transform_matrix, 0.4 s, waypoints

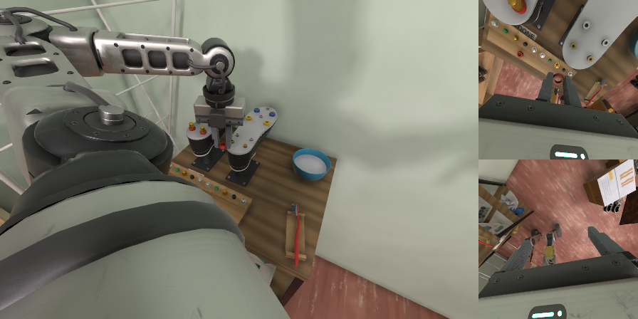R 379 -270 263, 0 0 -100, 0 -100 0, 110. L 263 437 199, 0 0 -100, 77 -64 0, 21. Base. Head 58 44. Camera 84 70 530, 38 61 -69, 85 -53 0
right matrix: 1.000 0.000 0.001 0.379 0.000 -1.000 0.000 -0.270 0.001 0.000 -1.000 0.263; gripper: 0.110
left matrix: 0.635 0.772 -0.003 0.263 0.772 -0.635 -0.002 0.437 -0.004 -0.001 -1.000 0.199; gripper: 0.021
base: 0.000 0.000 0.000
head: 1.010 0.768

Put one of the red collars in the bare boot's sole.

right matrix: 1.000 0.000 0.000 0.379 0.000 -1.000 0.000 -0.270 0.000 0.000 -1.000 0.263
left matrix: 0.635 0.773 -0.001 0.332 0.773 -0.635 -0.001 0.436 -0.002 0.000 -1.000 0.201; gripper: 0.000
